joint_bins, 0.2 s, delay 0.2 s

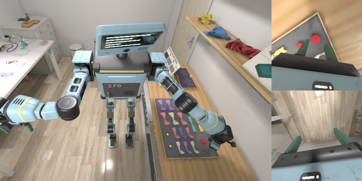R joints 108 -2 85 98 91 95 84, 376 -581 227, 0 0 -100, 0 100 0, 110. L joints 111 14 123 60 -109 -62 156, 490 601 63, 0 0 -100, 71 -71 0, 52. Torso joints 460. Base. Camera 836 -30 969, -71 13 -69, 11 99 8

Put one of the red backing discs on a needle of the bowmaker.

128 128 128 128 128 128 128 255 121 130 128 122 132 129 130 121 128 128 128 128
